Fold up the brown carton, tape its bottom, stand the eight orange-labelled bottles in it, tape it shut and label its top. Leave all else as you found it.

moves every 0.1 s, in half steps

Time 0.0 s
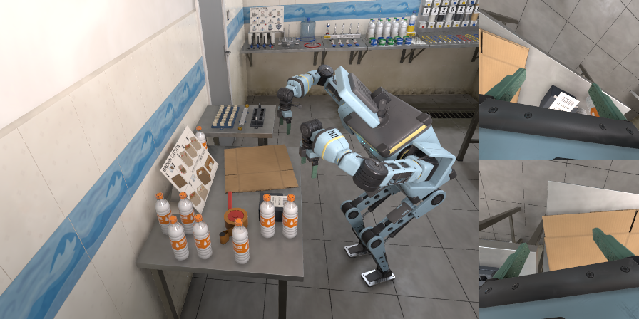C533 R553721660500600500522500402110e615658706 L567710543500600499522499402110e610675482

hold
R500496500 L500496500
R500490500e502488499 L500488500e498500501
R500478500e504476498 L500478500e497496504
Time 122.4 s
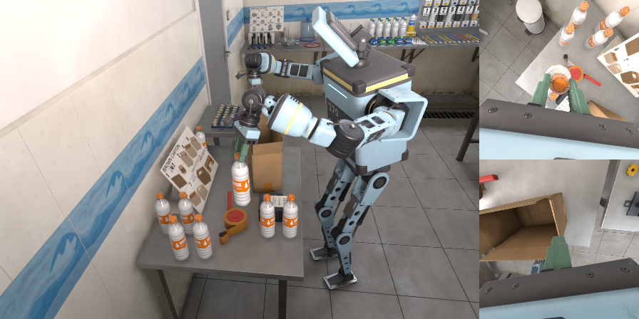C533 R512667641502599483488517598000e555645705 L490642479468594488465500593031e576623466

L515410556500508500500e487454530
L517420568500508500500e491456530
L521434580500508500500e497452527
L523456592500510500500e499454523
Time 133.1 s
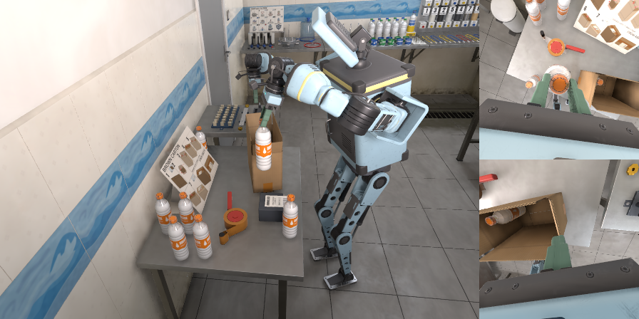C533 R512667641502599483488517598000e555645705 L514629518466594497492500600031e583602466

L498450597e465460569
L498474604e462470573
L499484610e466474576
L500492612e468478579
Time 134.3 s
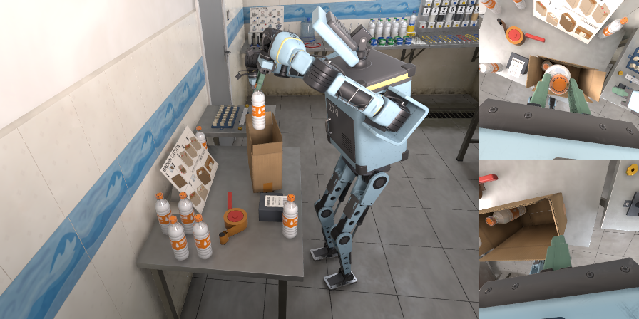C533 R512667641502599483488517598000e555645705 L513623587467594497492501600031e567592523

L500496521
L501494497
L502496495
hold
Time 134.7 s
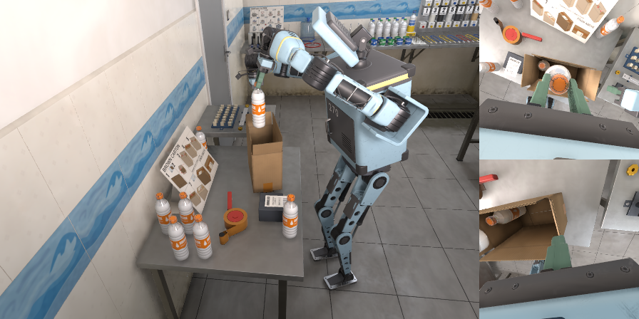C533 R512667641502599483488517598000e555645705 L513623590466594497492500600031e567592526

hold
L498540501
L494584501501500502500
L489604501e474544482
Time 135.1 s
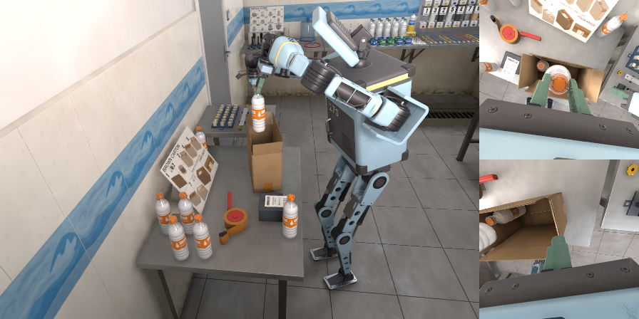C533 R512667641502598483488517598000e555645705 L512632590466594497492500600031e564596523

L488598502e480540488
L491598505500502500500e479542495
L493598504e481544494
L496598502e484544495
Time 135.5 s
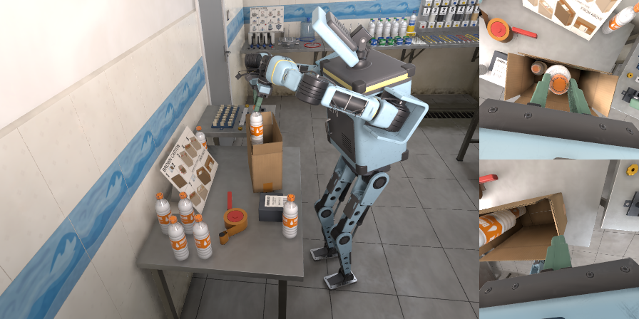C533 R512667641502598483488517598000e555645705 L509654591466594498492500600031e560605521

L500600500e485544497
L501600502e486546499
L501600502e486548503
L503598501e489548504
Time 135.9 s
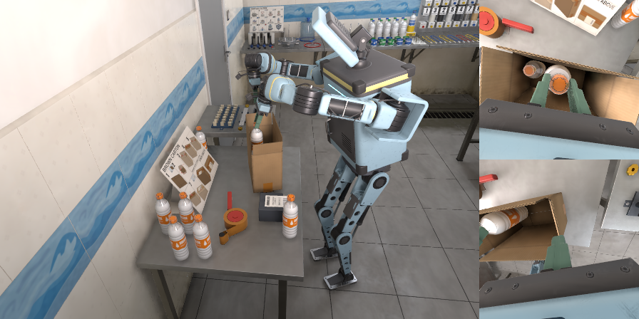C533 R512667641502598483488517598000e555645705 L509677591466594498492500600031e556616521

L503598501e491550505
L503600501e491552509
L502596499e494552510
L502570499e495538507
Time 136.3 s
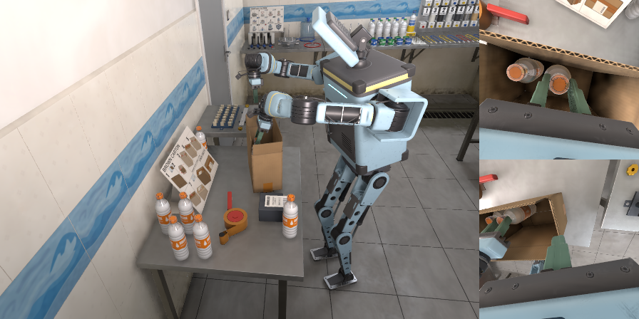C533 R512667641502599483488517598000e555645705 L509699591466594498492500600031e554628522

L500542500500500500511e498522505
L500520500500500500500
hold
hold
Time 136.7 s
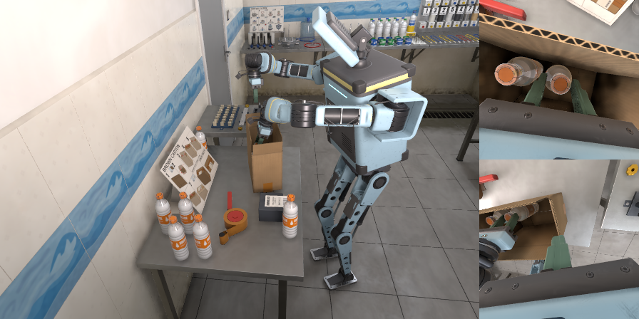C533 R512667641502598483488517598000e555645705 L509705591466594498492500600042e554631523

L500494500
L500456500
L500416500500500500523
L501394497
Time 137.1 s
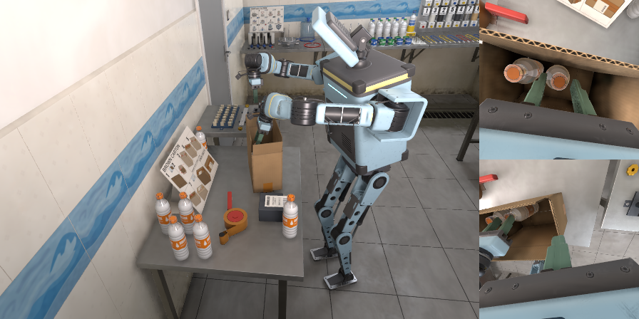C533 R512667641502598483488517598000e555645705 L509696591466594498492500600044e554626522

L503398494502496499500e508442486
L505414477508476498500e510448472
L512436455516452496500e511464453
L517462436519440494500e510478435
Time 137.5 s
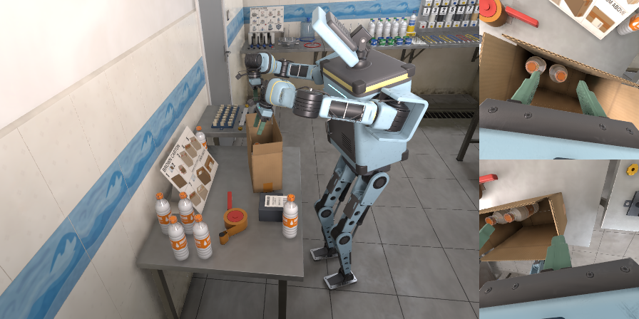C533 R512667641502598483488517598000e555645705 L511677586468595498475494597065e556616516

L520484425521436493500e511488425
L523500421520436491500e512498423
L523496421518436492500e518496424
L523500421517434493500e520498428
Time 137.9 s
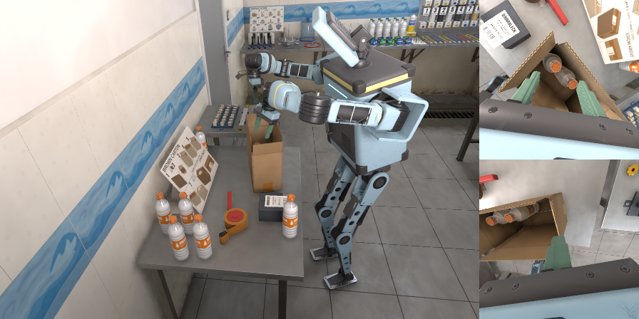C533 R512667641502598483488517598000e555645705 L515675570474596499433483572065e560614499

L525502420517434493500e522500428
L523502421514434492500e528500430
L523500421514434492500e530500434
L523502421514432492500e532502434
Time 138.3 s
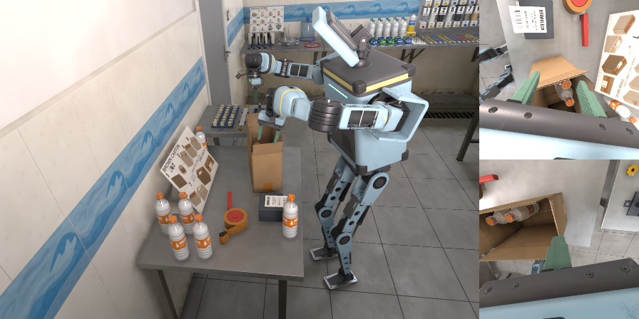C533 R512667641502598483488517598000e555644705 L520675553479598499406480529065e566614484

L523504421511432492500e535504435
L523498421511434492500e540502439
L523500421510434492500e542502440
L523504421510434492500e543504445
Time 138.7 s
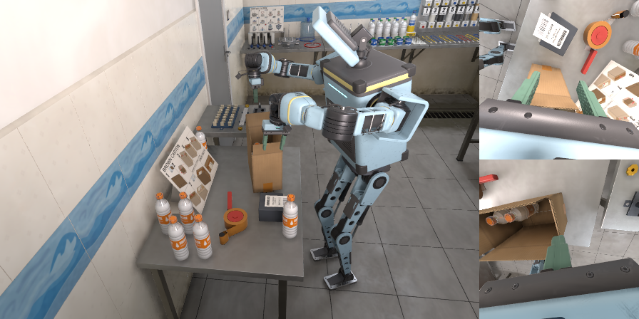C533 R512667641502598483488517598000e555644705 L525675536485599499403486479065e574614470

L523504421509434491500
L523502421507432492500
L524506423505432493500
L524510423504432491500
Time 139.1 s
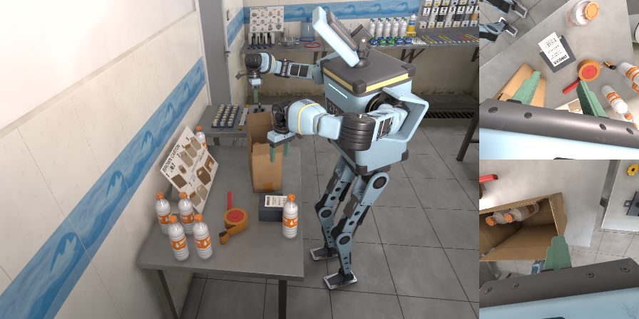C533 R512667641502598483488517598000e555645705 L531677519492600500425494434065e584616459

L523514421504432491500e547506461
L522518424502434492500e546506463
L523522426501434493500e545510466
L522528428500434491500
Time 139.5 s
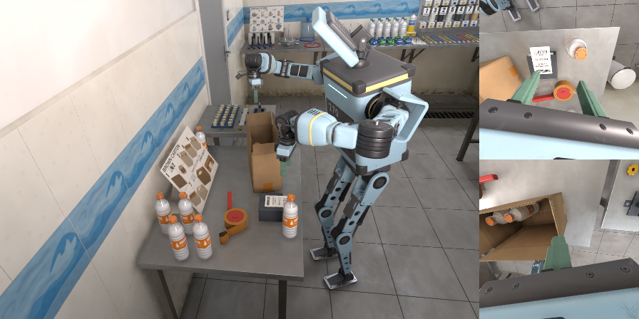C533 R512667641502598483488517598000e555645705 L536681502498600500467500406065e594619451

L520534432501434493500
L517558447499448494500
L510572467498466496500
L504550486499484498500
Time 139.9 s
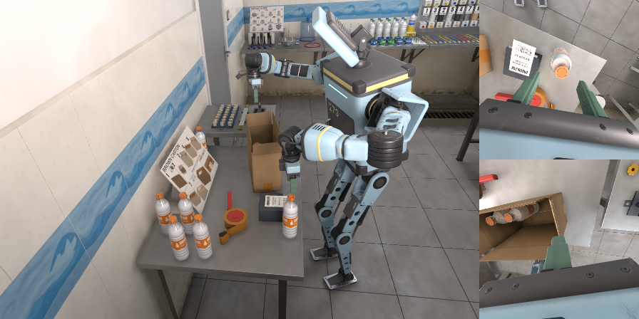C533 R512667641502598483488517598000e555645705 L539692491503600501505501400065e600624447

L501516497
L500500500500500500500
hold
L500504500
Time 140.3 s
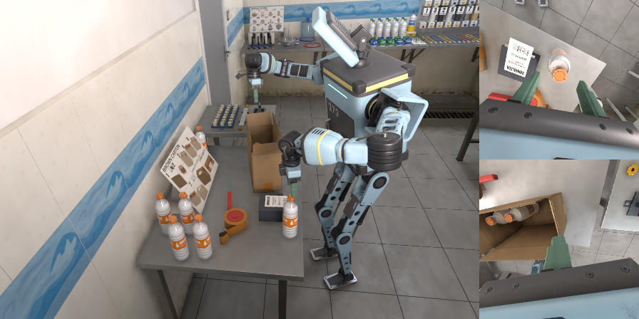C533 R512667641502598483488517598000e555645705 L539694490503600501507501400065e600625446

L496522497e493502504
L494542497
L496552497
L499550498
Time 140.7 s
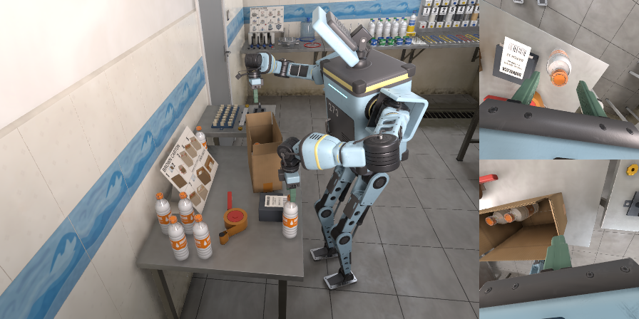C533 R512667641502598483488517598000e555645705 L538702490503600501507501400065e599628447

L500530500
hold
L500500500
L500500500500500500460
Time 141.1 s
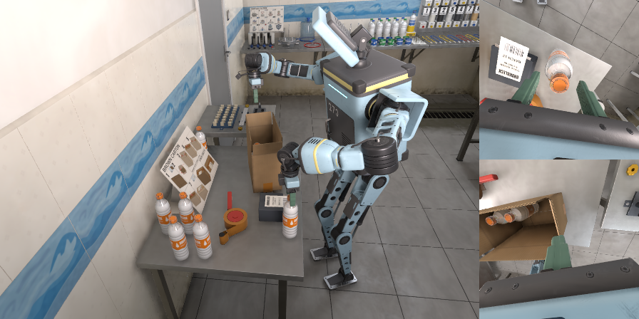C533 R512667641502598483488517598000e555645705 L538705489503600501507501400065e598629447

L500500500500500500460
L500500500500500500465
hold
hold
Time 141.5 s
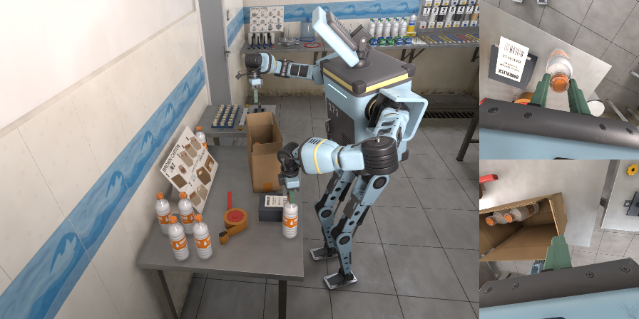C533 R512667641502598483488517598000e555645705 L538706489503600501507501400031e598630447

hold
hold
L500500500500500500490
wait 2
L498454501
L497406504e509460500
L494380515e506450503
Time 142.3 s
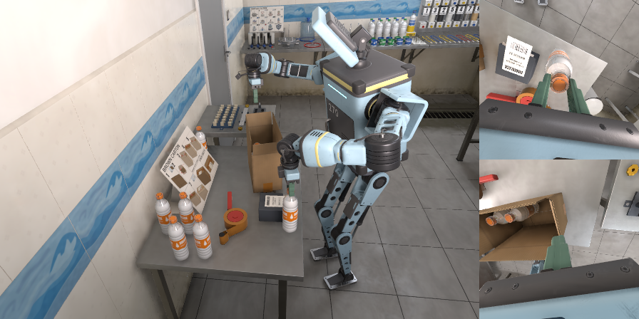C533 R512667641502599483488517598000e555645705 L538693490503600501507501400029e599626447

L496380523e499450510
L495384528e493452515
L492388532500498500504e486450521
L493392533e486454521
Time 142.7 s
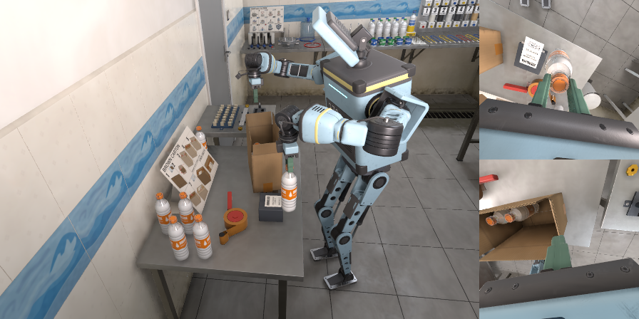C533 R512667641502599483488517598000e555644705 L537669496503600501508501400029e598615450

L493392533e484454525
L493388533e484450529
L494390535e485450531
L493392538e482448537
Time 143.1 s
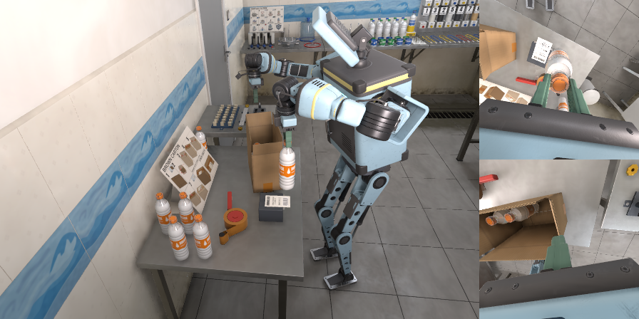C533 R512667641502599483488517598000e555645705 L536646504503600501508501400029e595605455

L491396542e478448544
L490402556e473450551
L488416570e469450560
L486440587e461460567
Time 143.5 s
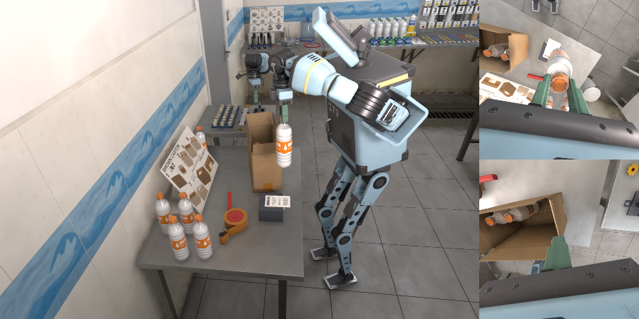C533 R512667641502599483488517598000e555645705 L534626517503600501508501400029e589594466

L484456600498500501500e457464576
L484478609e458472578
L483492610e457480580
L484494612e461484583
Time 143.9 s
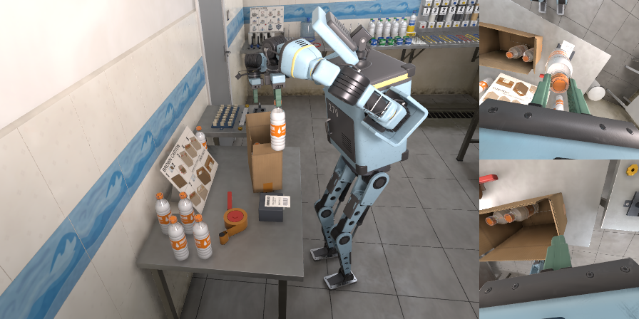C533 R512667641502599483488517598000e555645705 L530622540504600500508500400029e580588483

L483498610e463490586
L485496611e468492591
L484496612e473494597
L483502610e473502601
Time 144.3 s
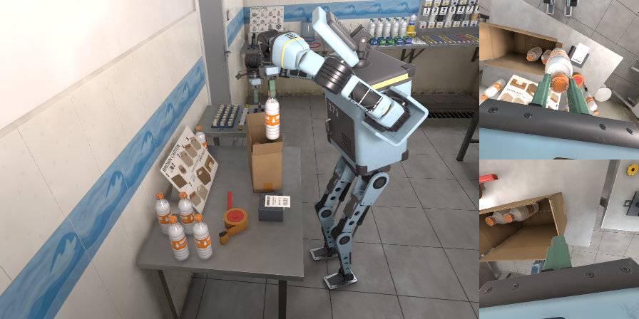C533 R512667641502599483488517598000e555645705 L526622564504600500508500400029e572586503

L485502602500500500500e480506597
L492502564e489506563
Le498500522
hold
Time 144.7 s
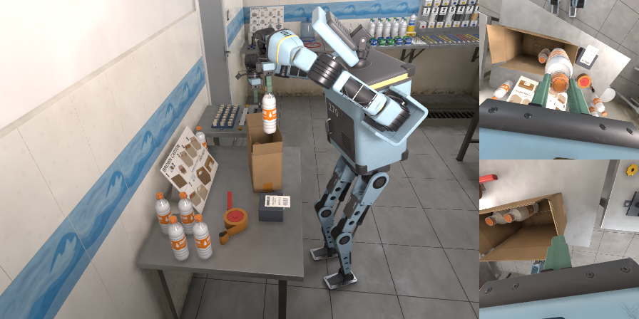C533 R512667641502598483488517598000e555645705 L525623576504600500508500400029e569587517

hold
hold
hold
hold
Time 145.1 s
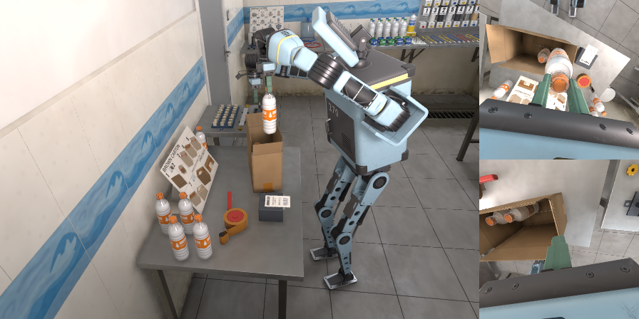C533 R512667641502598483488517598000e555645705 L525623575504600500508500400029e570587516

hold
L504540498
L506582499e487524468
L510602497e483530466
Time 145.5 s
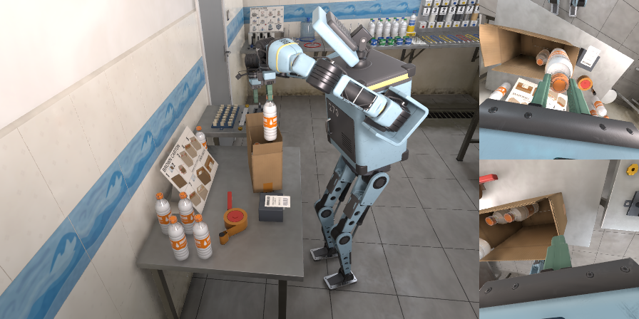C533 R512667641502598483488517598000e555645705 L525635575504600500508500400029e568590513

L512596498e485530469
L512596498e484534475
L511596499e485534481
L506598499e484536488
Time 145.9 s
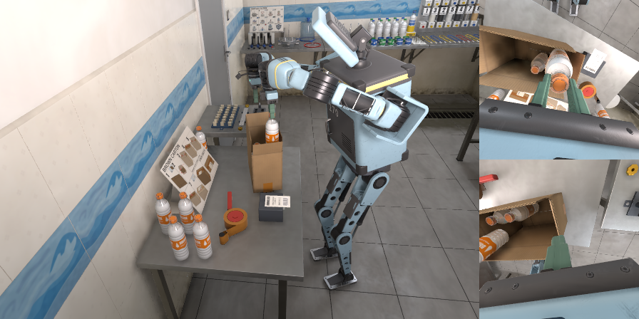C533 R512667641502598483488517598000e555645705 L528657575504600500508500400029e564597508

L504598500e483540493
L503598501e482542496
L503598501e481544499
L502598499e483546502
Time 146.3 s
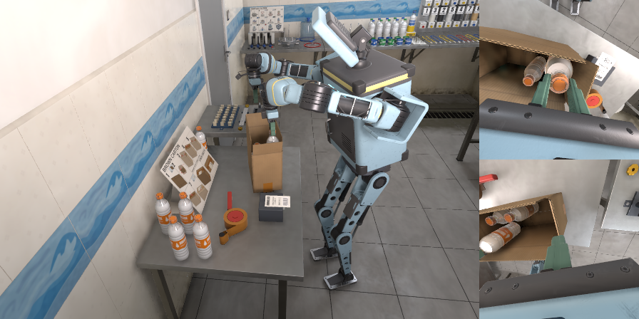C533 R512668641502598483488517598000e555645705 L528679575504600500508500400029e560607507

L502596499e484546504
L501594502e486548508
L503596501e484552509
L501568502e490536508
